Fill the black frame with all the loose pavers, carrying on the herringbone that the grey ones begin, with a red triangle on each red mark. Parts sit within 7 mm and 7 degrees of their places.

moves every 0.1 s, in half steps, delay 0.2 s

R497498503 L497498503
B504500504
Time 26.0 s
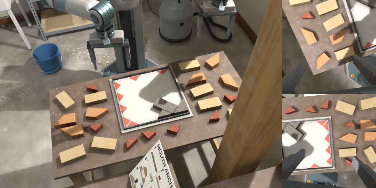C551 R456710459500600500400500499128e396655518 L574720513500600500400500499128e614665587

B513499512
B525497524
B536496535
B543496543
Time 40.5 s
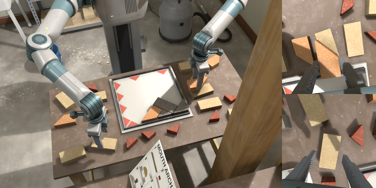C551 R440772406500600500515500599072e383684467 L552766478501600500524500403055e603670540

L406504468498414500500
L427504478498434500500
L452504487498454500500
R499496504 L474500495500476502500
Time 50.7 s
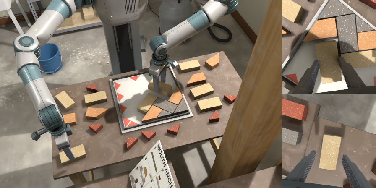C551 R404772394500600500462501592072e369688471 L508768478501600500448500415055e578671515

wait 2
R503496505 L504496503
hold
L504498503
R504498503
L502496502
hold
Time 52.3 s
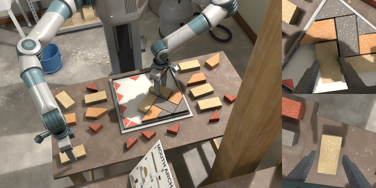C551 R404780394499600500463499593072e370692470 L509774475500600500448500415055e579675514

R499500504498500500460 L502506498500500500513
R502498502498500500460
R502498502500500500460
R500498502500500500490
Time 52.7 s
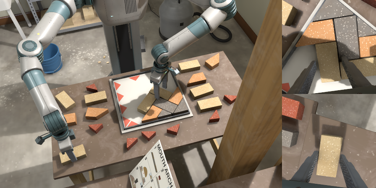C551 R404782394500600500463500593055e370693470 L509777474500600500448500415068e578678513

R500498502500500500490
R500498502500500500490
R500496502 L501498504500500500504
R502478502 L503492505
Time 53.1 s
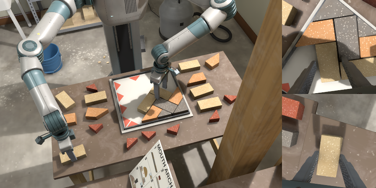C551 R404782394499600500463500593055e370694470 L509777474500600500448500415068e578678513

R501456504 L509482508500496500500
R505434505 L528474524500488500500
R508422510498502500500 L555470543500478500500e551478542
R526428523498510500500 L587472567500464500500e577476567
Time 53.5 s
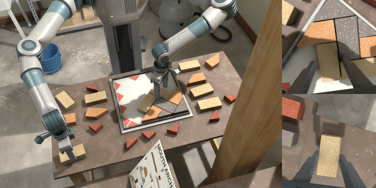C551 R404779394499600501463499593055e370692470 L510776475500600500449500414072e579678514

R548438537500518500500 L612478584500452500500e597482591
R576458559500528500500e506464501 L629486595500446500500e609492612
R598474573500536500500e511468498 L634494598500444500500e609500626
R610486586500542500500e517472497 L636496599500444500500e605508638
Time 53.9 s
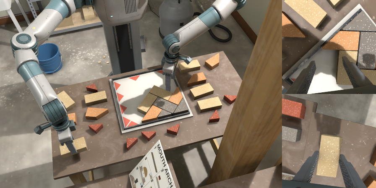C551 R409768398500600500469500595055e367685471 L524772486500600499469499405072e590673524

R616492589500546498500e528480493 L634498600502442500500e597514646
R615496591500546498500e536482491 L634498600502442500500e589520657
R616496589500546498500e545484488 L632500600502442500500e577526665
R614496588500546498500e553484488 L634502600502444498500e567534673
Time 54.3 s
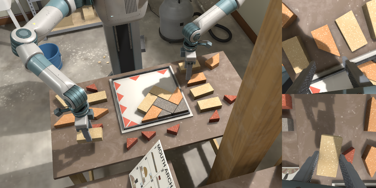C551 R428766412499600499494501600055e368680471 L548771502499600499503499400072e610674548

R616496589502546498500e561486487 L632504598502444498500e553548675
R613498590502546498500e568488486 L627504595502446498500e537560672
R614500588500544500500e576488488 L616504587500450498500e525556659
R606502585500542500500e578490488 L591506570500462498500
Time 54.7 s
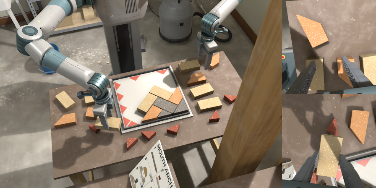C551 R448766427500600500521500598055e376676470 L571772519499600499536500407072e622680579

R599506578500540498500e577494490 L562504548500474498500
R576506561500532498500 L532502526502486498500
R551506542500522498500
R526500523500512498500
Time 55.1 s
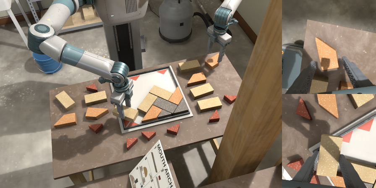C551 R467767441499600500545500589055e388674468 L586773531499600499556500417072e625688604

hold
L498496502
R498496502500500500500
R498496502
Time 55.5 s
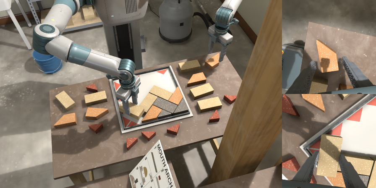C551 R472768445500600500552500585055e394674467 L587773531500600500557500418072e625689606

hold
hold
R496496501
R494496501 L496498501
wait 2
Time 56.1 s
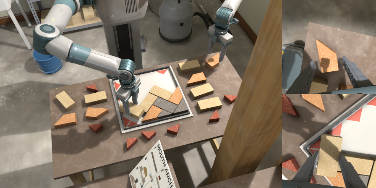C551 R472768445500600500552500586055e394674467 L587773531500600500557500418072e625689606

hold
R500510502 L495516503
R503522505 L495534505
R509534506 L495544505
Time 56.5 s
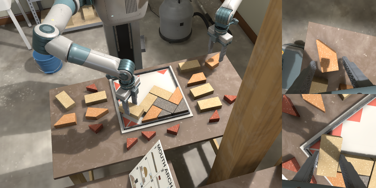C551 R471769445500600500552500586055e394674467 L587773531500600500557500418072e625689606

R515532507 L498540502
R513530505 L498528502498500498500
R508524501 L498518502
R500514500
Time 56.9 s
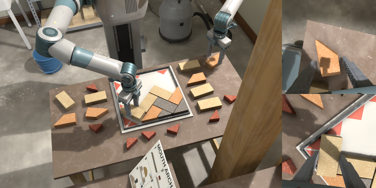C551 R473775446500600500552500586055e396677467 L587780531500600500557500418072e625690604

R498508502500500500513 L498502502500500500460
L498498502500500500460
L498498502500500500460
L498498502500500500490
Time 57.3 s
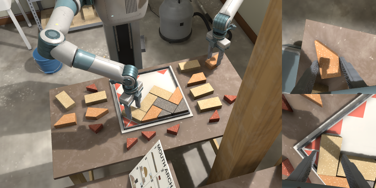C551 R474777445500600500552500586068e397679466 L587782531500600500557500418055e625690603

L498498502500500500490
R498498502 L498498502500500500490
R498496502 L498494502
R498490500500498500500 L498476502
R497480495500494500487 L498454502
R495472481500478500500 L494434499
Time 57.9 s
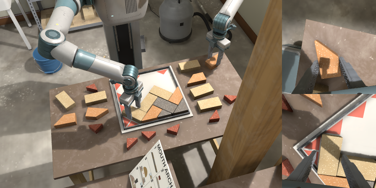C551 R474778445499600500552500586068e397680466 L586782531500600500557500418055e625690603

R492470464500460500500 L487428495498498500500
R488474443500438500500 L467434482500494500500
R487480426500422500500 L444444463500488500500e497464428
R488488414500412498500 L413462443500484500500e493454385
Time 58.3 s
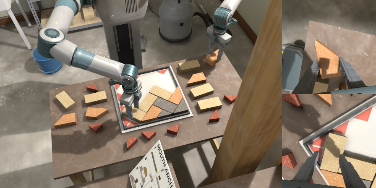C551 R474773441499600500538500592055e397678466 L585772531500600499557499418055e625689605

R486494412500406500500 L392478427500480500500e483446352
R484498412498404500500 L377490420500478500500
R486500414498406500500 L371494417500476500500
R485502418498410500500 L369496417500476502500
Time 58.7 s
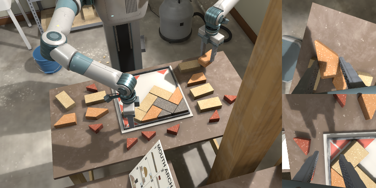C551 R472771427500600501487499599055e399682466 L571766521501600500565499424055e624683589

R488504424498418500500 L367496416498476502500e432474333
R490504443498436500500 L367498416498476502500e420478339
R493502460498456500500 L369498417498476502500e412480349
R495502481498476500500 L375502420500476502500
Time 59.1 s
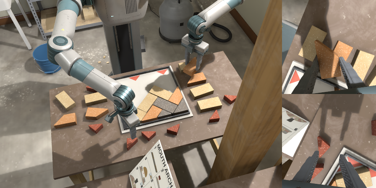C551 R470772412500600501439499579055e404687466 L549766506501600500576500434055e615676559

L388504426498478502500
L411506443498484502500
L440504462498490500500
L467500480
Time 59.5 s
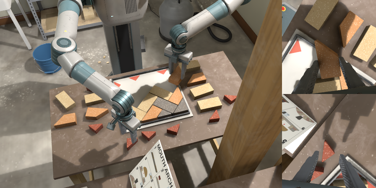C551 R469773408500600500428500569055e408689466 L528767492500600500584500446055e600674535

R499496504
L496498499500498502500
hold
hold
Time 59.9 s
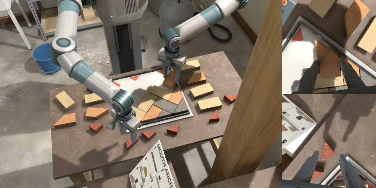C551 R469773408500600500428500569055e407689466 L523768489501600500585499448055e593674527

hold
hold
L502512500500502498500
R497500504 L504526499
R498516502 L503532494
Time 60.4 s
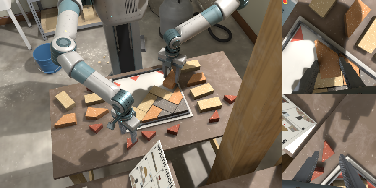C551 R469773408500600500428500570055e407689466 L523768488500600500586500449055e594675527

R498534502500498500500 L502526488e490514488
R498546502 L500518490
R497544504 L499514494
R497532504 L500514498
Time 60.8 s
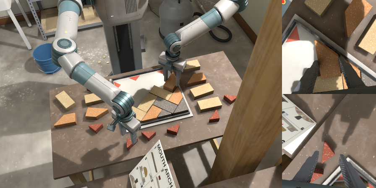C551 R469776408500600500428500569055e408691466 L523774487501600500585500448055e593678526

R499518504 L502514498
L502510498
R500502502500500500460 L500506498500500500513
R498498502500500500460
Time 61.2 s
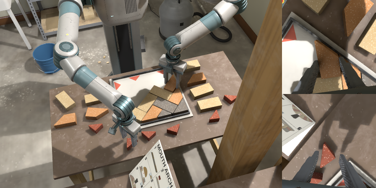C551 R469782409500600500427500569055e408694466 L524777486501600500585500448055e593679525

R498498502500500500460
R498498502500500500490
R498498502498500500490
R498498502498500500490
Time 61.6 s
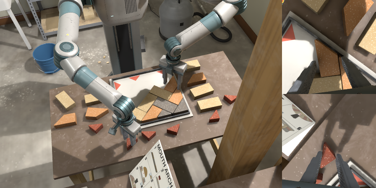C551 R469782408500600500427500569038e409695466 L524777486500600500585500448068e593680525

R498494502
R498476502 L502490500
R499454504 L507482493500500500487
R499434506500502500500 L527472475498502500500
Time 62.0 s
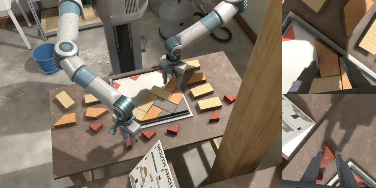C551 R469782408500600500427500569038e408695466 L524777486500600500585500448068e593680525

R500428512500506500500 L550470452498504500500
R499434526500516500500e488460500 L579472425
R502448545500528500500e477456502 L601478405500506500500
R501468569502544500500 L614484391500506500500
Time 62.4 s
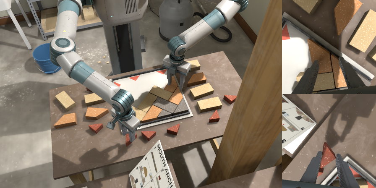C551 R469772409500600499429500570038e407689466 L529773480500600500585499447055e594678527

R502484588502556498500 L619490386500508500500
R501496594502562498500 L621494384498506500500e485518481
R500502589502558498500 L619500386498506498500
R499506571502546500500 L614502391498506498500
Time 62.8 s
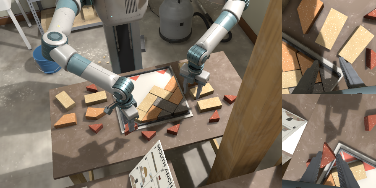C551 R470767421500600499450501586038e400682466 L549771461499600501583501444055e596680529

R501506549502532500500 L604506401498506498500
R499504526 L581504424
L554504449496504497500
R499498506500502500500 L527500473
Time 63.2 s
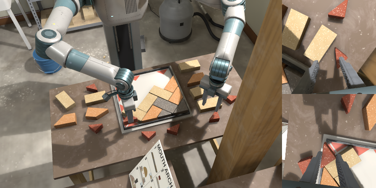C551 R470768432500600500474500597038e395679467 L568772443499600501581501441055e592684524

hold
hold
hold
R498498502
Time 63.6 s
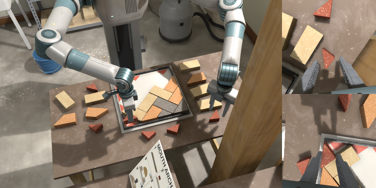C551 R470768433499600500476500597038e395679467 L574772438500600500580500440055e589686521

R498500502 L498502502500500500500
R501512506 L498518500
R504526513500498498500 L498536500502502500500
R505534515 L498546500
R504534511 L498544500500502500500
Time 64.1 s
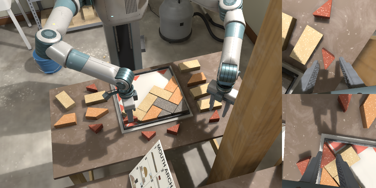C551 R470769433500600500476500597038e395679467 L574773438500600500580500440055e588687520

R503530505 L498532502
R502526502 L497520504
R500518502
R498508502498500500513 L499502504500500500460
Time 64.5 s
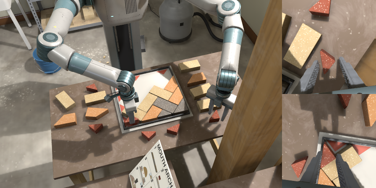C551 R471775435500600500475500597038e395683466 L574781437500600500579500439055e587691519

L500498502500500500460
L500496502500500500460
hold
L498498502500500500460
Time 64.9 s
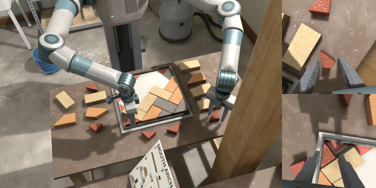C551 R471778435500600500475500597051e396684466 L574782437500600500579500439055e587692519

L498498502500500500490
L498498502500500500490
L498498502500500500490
R498496502500500500521 L498494502
R495490503500498500500 L498476502
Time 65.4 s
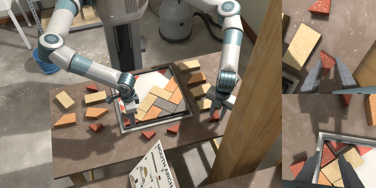C551 R471778435500600500475500597051e396684466 L574782437500600500579500439038e587692519

R487480506500492500500 L498454502
R462474517500476500500 L495434503
R433470530500458500500e435478508 L485428503500498500500
R396474546500434500500e395478517 L459434502500490500500
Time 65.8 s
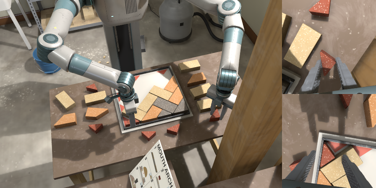C551 R470776435500600500472500596072e395683466 L574778437500600500579500439038e587691519

R370478555500416500500e371482527 L426446503500484500500
R352486562500404500500e353492538 L387464503500474500500e462470473
R346494565502400500500e351500547 L359478502500468500500
R343498566502400502500e355502556 L341488501500464500500
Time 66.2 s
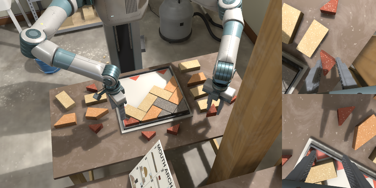C551 R453772442501600499437501578072e378679469 L566768437500600500583500444038e587684519

R343500566502400502500e357506567 L335496504500462500500
R345500569502400502500e357508579 L333498503500462500500
R345500569502398502500e363514588 L335498504500462500500
R345500569500398502500e363516603 L335496502500462502500
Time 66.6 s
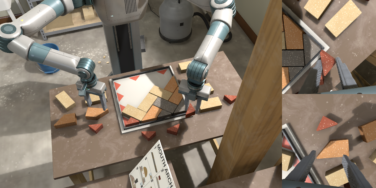C551 R426771453501600499404501529072e352678479 L539766437500600500593500463038e578679513

R347502567500400502500 L337498502500462502500
R354504564500406502500 L337498502500462502500
R367506559501414504500 L336500504500462500500
R398506544501432504500 L336500504500462500500
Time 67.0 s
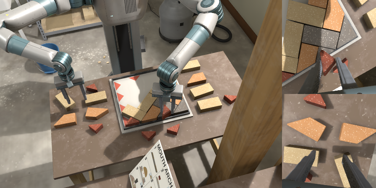C551 R400772464502600499405501469072e327681497 L511766437500600500599500485038e563678505

R431504532502452502500 L339502502500462500500
R466502518500474502500 L347504502498464502500
R486500510 L361506503498466502500
L394506503498474502500
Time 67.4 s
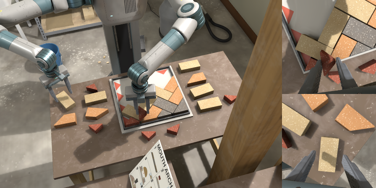C551 R383773472501600500424501435072e312686514 L482767437501600501600499508038e542678497

L426504502500482500500
L463502503
hold
L499498504498498502500
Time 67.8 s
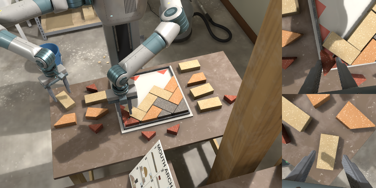C551 R381773472500600500426500433072e311686516 L464768437500600501597499523038e525680495

hold
hold
hold
hold
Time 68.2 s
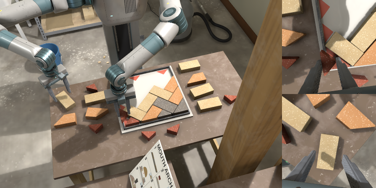C551 R382773472500600500426500433072e311686516 L463768437500600500597500524038e524681495

hold
R504496503 L504498503
L506498503
R504496501
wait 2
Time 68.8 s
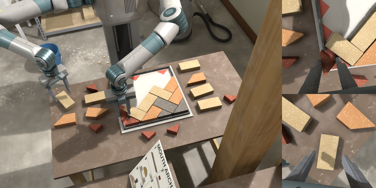C551 R382773472500600500426500433072e311686516 L463768437500600500597500524038e524681495

R502498502
hold
R503508505 L503504505
R504526509502500500500 L507516507
R504540511 L510528510
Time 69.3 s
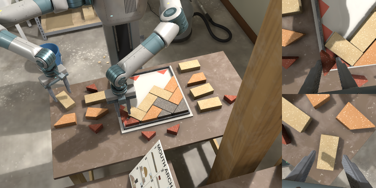C551 R382773472500600500426500433072e311686515 L463768437500600500597500524038e524681495

R504544509 L515532509
R503536505 L515530507500502498500
R501524504 L511526506
R502512502 L505522505
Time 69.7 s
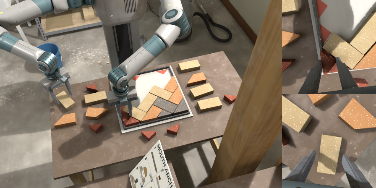C551 R382780473500600501426501433072e312688514 L465773438500600500597500524038e526683494

hold
R502498502500500500460 L500504502500500500513
R502496502500500500460
R502496502500500500460 L502498502
